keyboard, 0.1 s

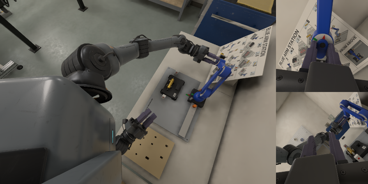R 60 513 94, 71 -30 64, 65 64 -41, 30. L 491 576 444, 86 1 -51, -21 92 -33, 23. Base. Head 85 68. Camera 1505, 0 93 37, 100 0 0

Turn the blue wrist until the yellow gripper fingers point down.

L> d1 f1 k3 j2 x23
